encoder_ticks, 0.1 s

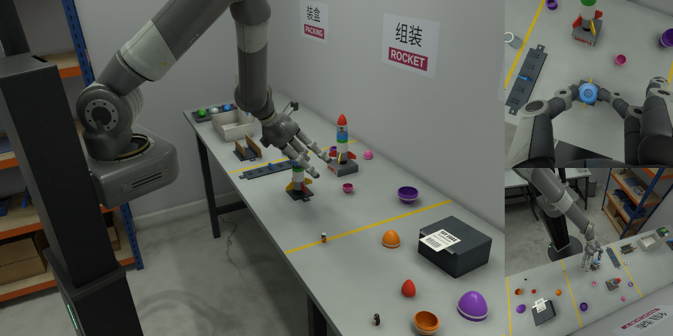R joints 40 46 43 131 59 -36 33, 585 -10 136, 50 -3 -87, -2 -100 2, 33, tips 0 -30 176, 30 111 168, 0 26 178, -30 110 168. Torso joints 870. Camera -237 -929 742, 51 73 -46, 78 -61 -10
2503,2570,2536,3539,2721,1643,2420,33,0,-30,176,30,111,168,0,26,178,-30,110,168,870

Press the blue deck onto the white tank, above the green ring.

2503,2592,2533,3536,2703,1626,2436,18,0,-27,175,30,116,165,0,22,177,-30,109,169,870
